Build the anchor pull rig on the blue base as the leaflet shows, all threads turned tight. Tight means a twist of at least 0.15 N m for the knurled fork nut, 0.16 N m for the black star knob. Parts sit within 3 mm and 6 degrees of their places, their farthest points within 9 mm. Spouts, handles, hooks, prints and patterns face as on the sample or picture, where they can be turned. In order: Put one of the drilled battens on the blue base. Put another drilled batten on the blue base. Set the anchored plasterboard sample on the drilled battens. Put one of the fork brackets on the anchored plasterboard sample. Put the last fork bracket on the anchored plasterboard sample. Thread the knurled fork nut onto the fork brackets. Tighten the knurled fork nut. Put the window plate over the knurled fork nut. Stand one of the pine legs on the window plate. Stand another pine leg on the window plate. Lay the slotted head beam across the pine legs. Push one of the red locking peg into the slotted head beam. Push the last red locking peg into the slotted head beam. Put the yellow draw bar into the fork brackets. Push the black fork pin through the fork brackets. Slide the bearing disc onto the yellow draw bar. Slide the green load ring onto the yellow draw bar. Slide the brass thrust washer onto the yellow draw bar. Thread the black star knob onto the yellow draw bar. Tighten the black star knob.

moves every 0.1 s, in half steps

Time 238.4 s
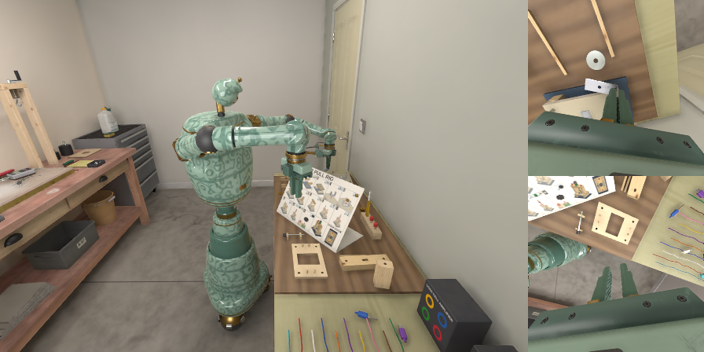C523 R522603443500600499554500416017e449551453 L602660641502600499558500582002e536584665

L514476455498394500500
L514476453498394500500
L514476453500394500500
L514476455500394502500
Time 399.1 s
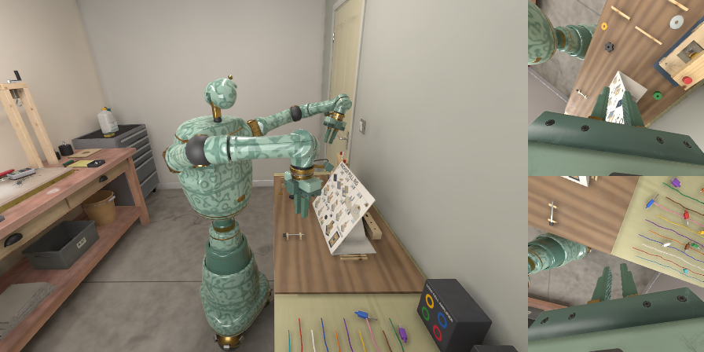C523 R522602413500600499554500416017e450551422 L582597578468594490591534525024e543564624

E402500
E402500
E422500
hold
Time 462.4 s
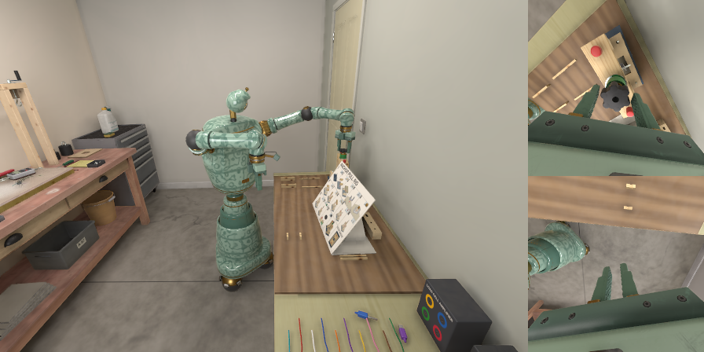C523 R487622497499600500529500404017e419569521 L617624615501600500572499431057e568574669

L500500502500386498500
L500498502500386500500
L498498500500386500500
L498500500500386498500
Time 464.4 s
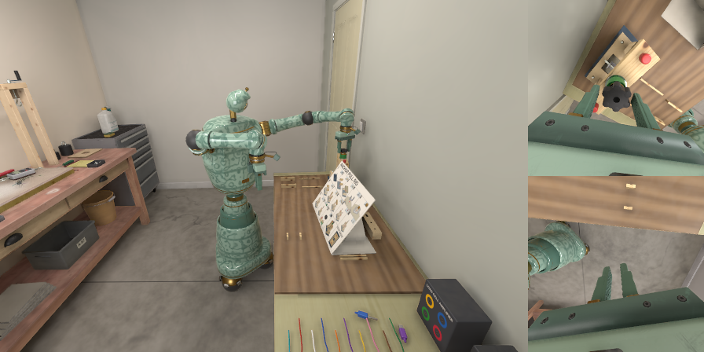C523 R487622497499600500529500404017e419569521 L617624615501600501409501458057e570581670

L498500500500478500500
L500500500
hold
L498498502500500500460
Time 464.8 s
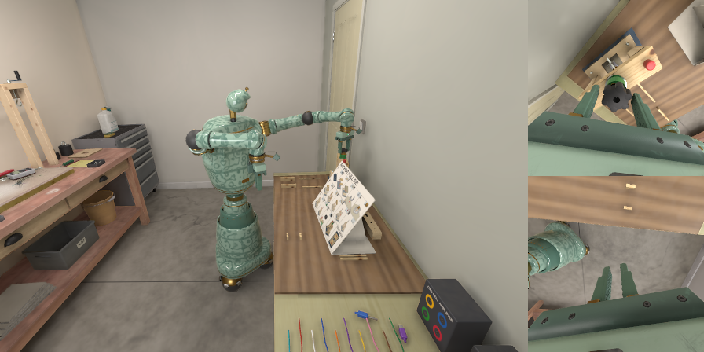C523 R487622497499600500529500404017e419569521 L617624615501600501414501449057e570581669

L498498502500500500460
L500498500498500500460
L500500500498500500490
L500500500500502500490
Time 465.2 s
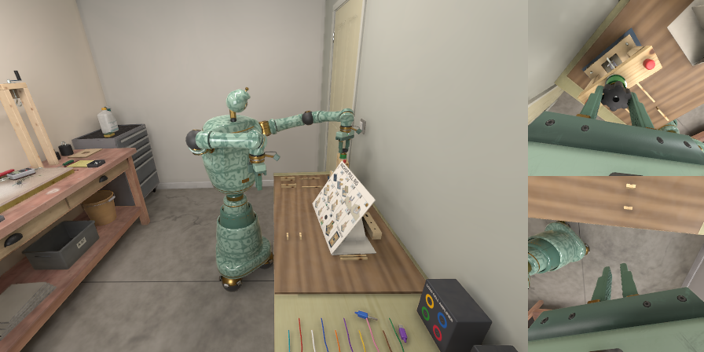C523 R487622497499600500529500404017e419569521 L617624615501600500414501449044e570581670

L500500500500502500490
L500500500500508500500
L500500502500548500500
L500500502500592500500
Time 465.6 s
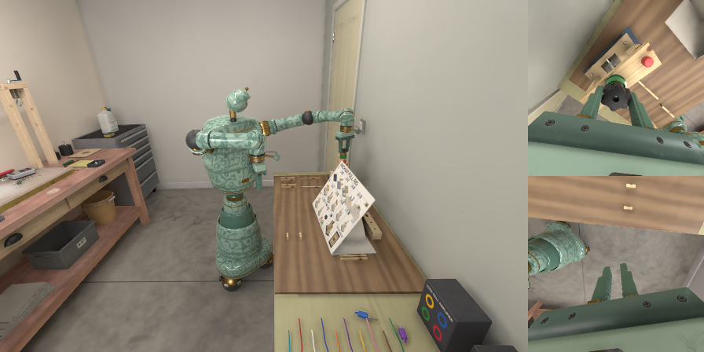C523 R487622497499600500529500404017e419569521 L617624615501600500407501464044e570581670

L498500502500610500500
L498500500500612502500
L500500500502614502500
L498500500502614502500
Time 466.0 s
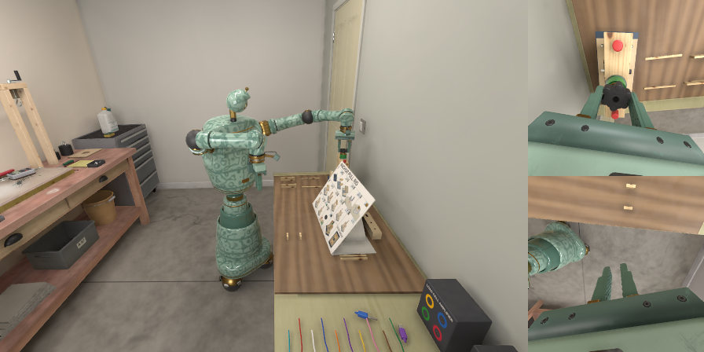C523 R487622497499600500529500404017e419569521 L617624615501600500407501537044e570579670

L498500502500614502500
L498500502500614502500
L498500502502614502500
L498500502502614500500
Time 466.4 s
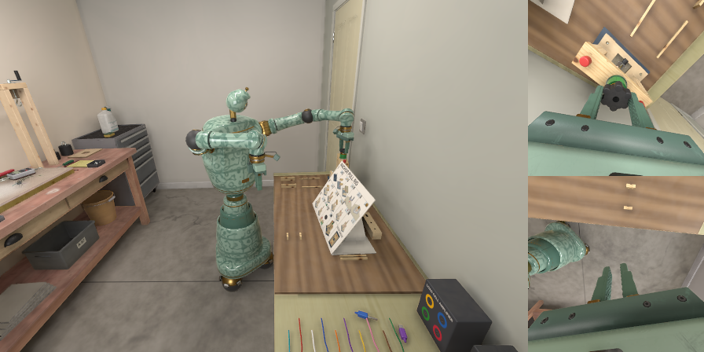C523 R487622497499600500529500404017e419569521 L617624615501600499480501598044e570578670

L498500502502614500500
L498500502502614502500
L500500502502614502500
L500500504502614500500
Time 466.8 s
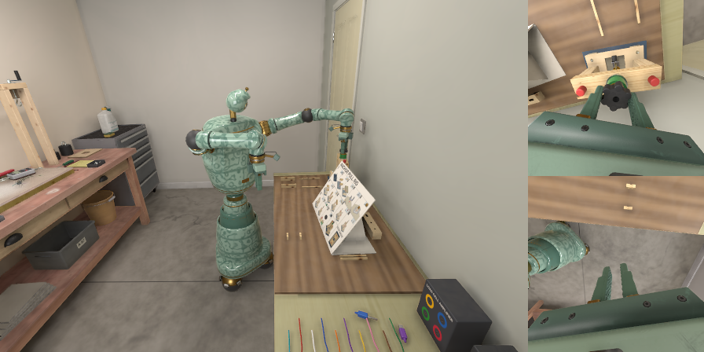C523 R487622497499600500529500404017e419569521 L617624615501600499562500578044e569576670

L500500504502612500500
L500500504502612500500
L500500502502614500500
L500500502502614498500
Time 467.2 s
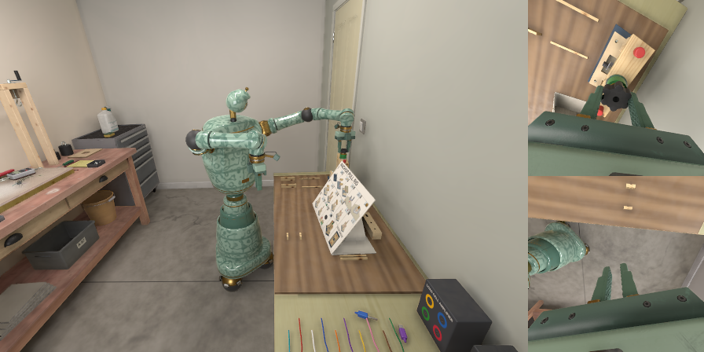C523 R487622497499600500529500404017e419569521 L617625615500600499600500503044e569575669

L500500502502614498500
L500500502502614500500
L502500502502614500500
L500500502500614500500
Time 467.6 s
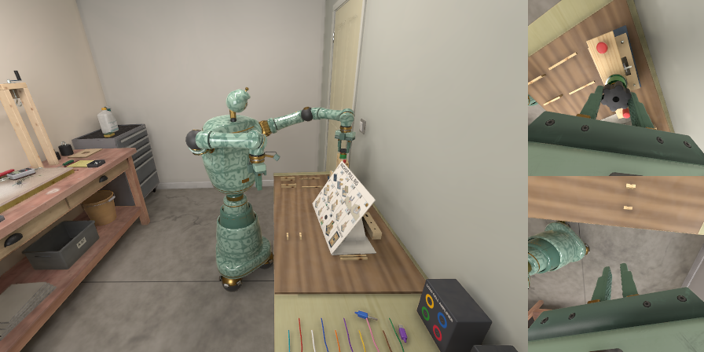C523 R487622497499600500529500404017e419569521 L617625615500600500566500425044e569574669

L500500502500614498500
L500500502500606498500
L502500500500566500500
hold
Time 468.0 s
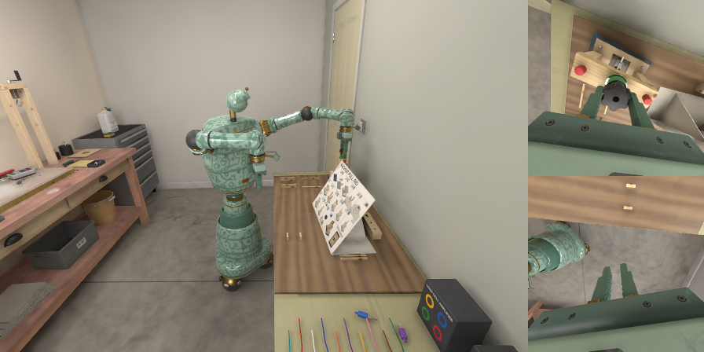C523 R487622497499600500529500404017e419569521 L617625615501600500504500400044e568573669

L500500500500504498500
hold
hold
L500500502500500500513
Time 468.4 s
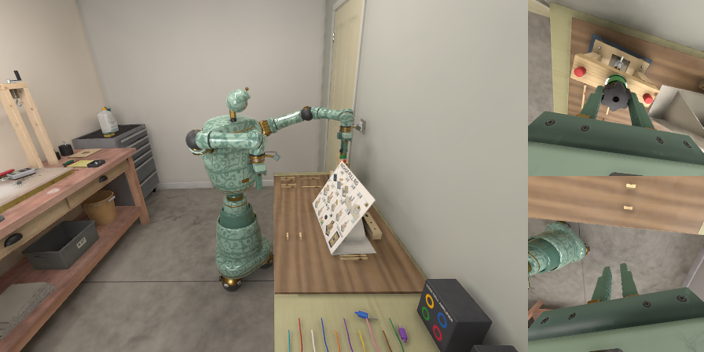C523 R487622497499600500529500404017e419569521 L617625615501600500499500400044e568573669

hold
L500498500
hold
L498498500500492498500
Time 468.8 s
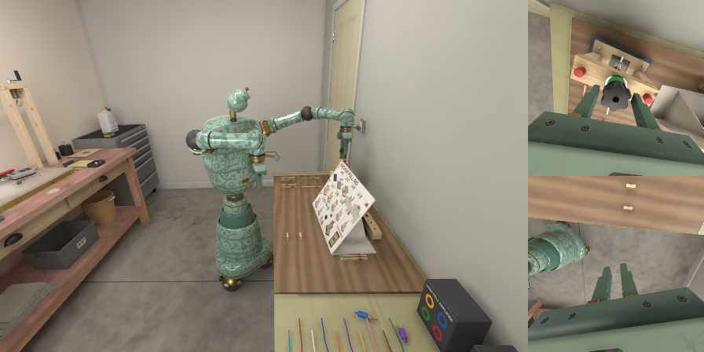C523 R487622497499600500529500404017e419569521 L617625615501600501499501400057e568573669

L500500500500450498500
L500498502498408498500
L498498502498390498500
L498498500500388500500
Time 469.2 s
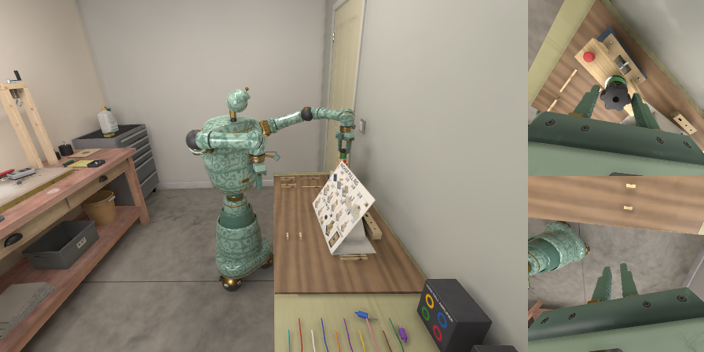C523 R487622497499600500529500404017e419569521 L617625615501600500555499416057e569574670

L498500500500386500500
L498500500500386498500
L500500502500386498500e500500500
L500498502498386498500
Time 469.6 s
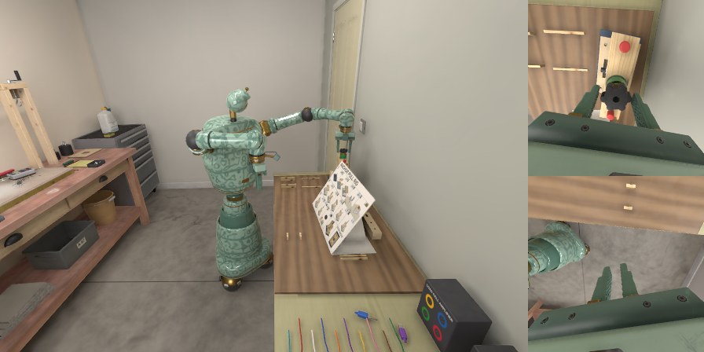C523 R487622497499600500529500404017e419569521 L617625615501600501599499488057e569575669

L500498500498388498500
L498500500500388500500
L498498500500386500500
L498498500500386498500
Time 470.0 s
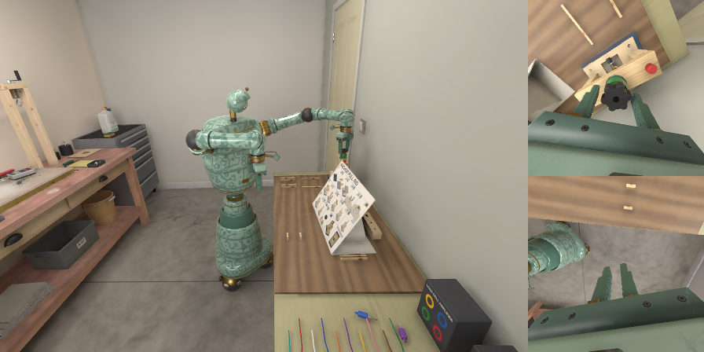C523 R487622497499600500529500404017e419569521 L617625615501600500580499560057e569576669

L500500502500386498500
L500500502500386500500
L500498502500386498500
L498498500500388498500
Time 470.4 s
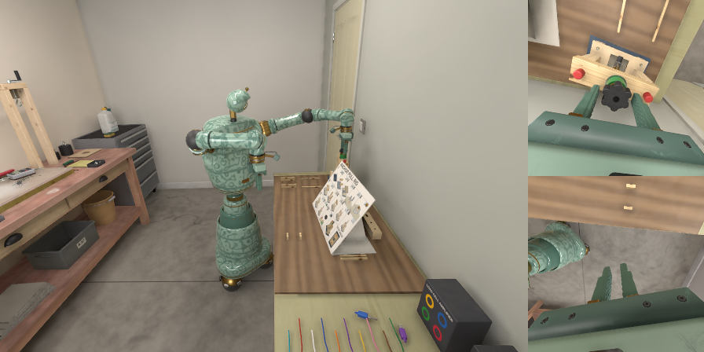C523 R487622497499600500529500404017e419569521 L617625615501600500494500600057e569577670

L498500500500388498500
L498500500500386500500
L500498502500386500500
L500498502500386498500
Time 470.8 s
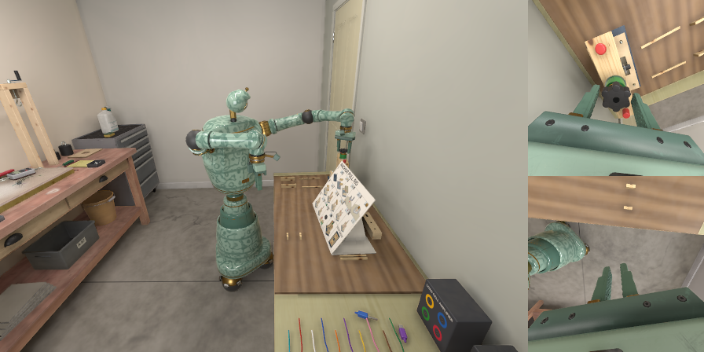C523 R487622497499600500529500404017e419569521 L617625615501600500420500560057e570579669

L498498500500386498500
L498500500500388498500e500502498
L498500500500388498500
L500498500498394498500
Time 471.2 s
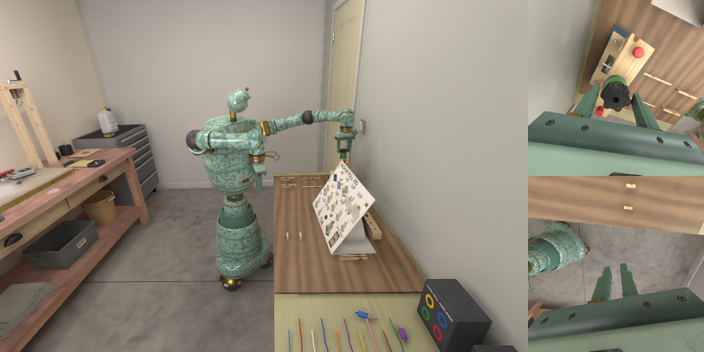C523 R487622497499600500529500404017e419569521 L617625615501600501403501478057e570580670

L500498502498434500500
hold
L498500502500498500500
L498500500
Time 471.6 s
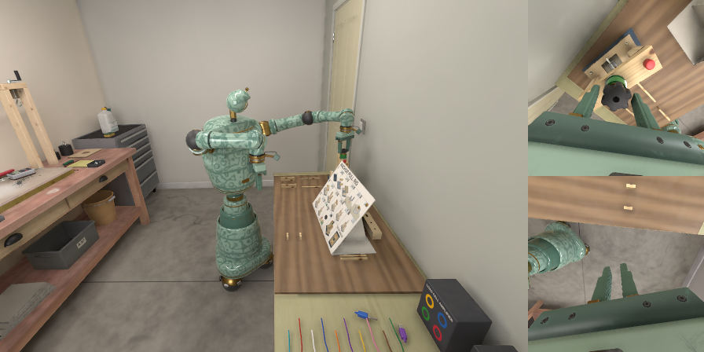C523 R487622497499600500529500404017e419569521 L617625615501600500413501450057e570581670

hold
L500498500500500500460
L500498502500500500460
L498498502500500500460
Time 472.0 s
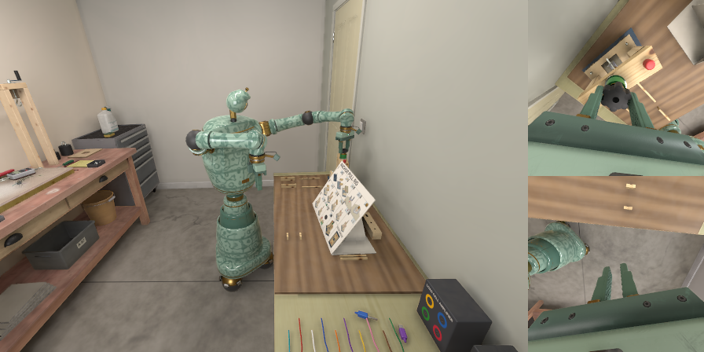C523 R487622497499600500529500404017e419569521 L617625615501600500413501450044e570581670

L498498502500500500490
L498498500500500500490
L498498500500500500490
L498498502500508500500
L498498502500548500500
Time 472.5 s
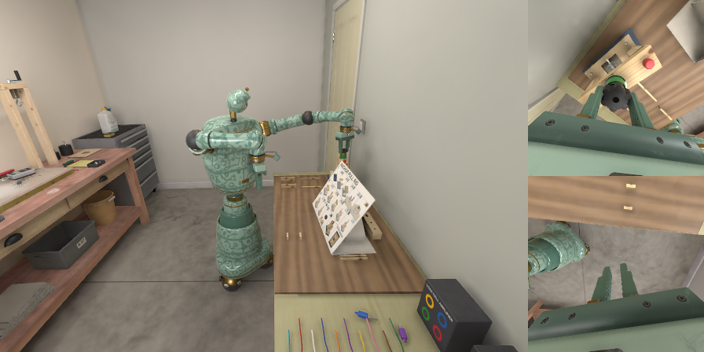C523 R487622497499600500529500404017e419569521 L617625615501600500410501457044e570581670

L498498502500592502500
L498498502500610502500
L498498500500614500500
L498498500502614500500
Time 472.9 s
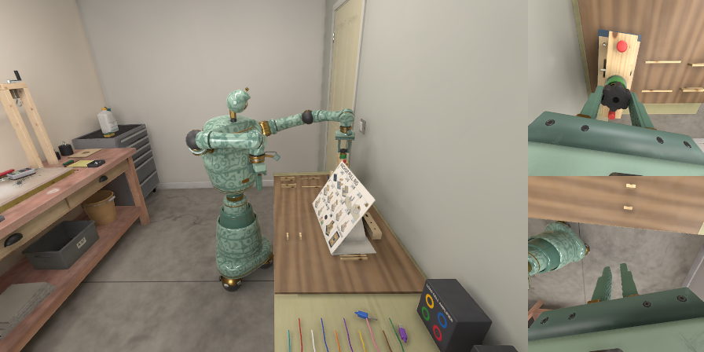C523 R487622497499600500529500404017e419569521 L617625615501600500408501538044e570580670

L500498500502614500500
L500498502500614502500
L500498502500614502500
L500498502500614500500
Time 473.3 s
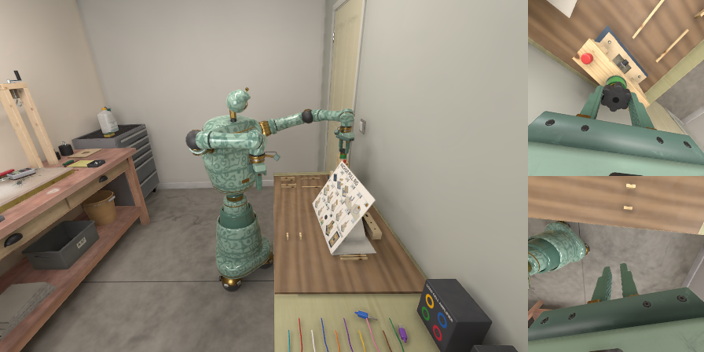C523 R487622497499600500529500404017e419569521 L617625615501600500470500595044e570578670

L498498502500614500500
L498498502500614500500
L500498500502612500500
L500498500502612500500
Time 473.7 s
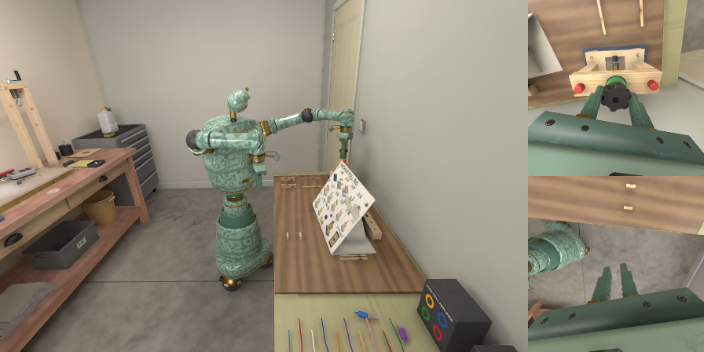C523 R487622497499600500529500404017e419569521 L617625615501600500544500590044e569577670

L500498502500614500500
L500498502500614500500
L500498502500614500500
L500498500500614500500
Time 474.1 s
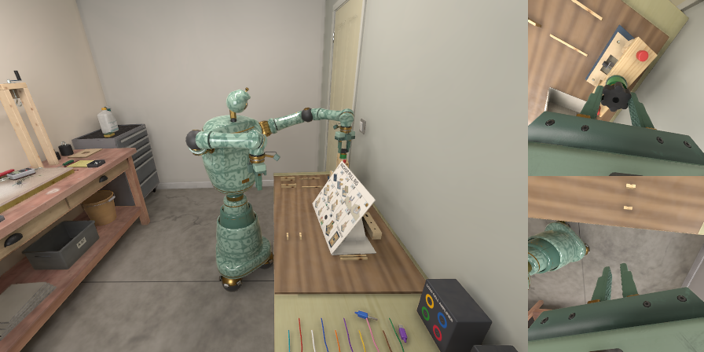C523 R487622497499600500529500404017e419569521 L617625615501600500597499524044e569576670

L500498500502614500500
L500498500500614500500
L500498500500614500500
L498498502500614500500
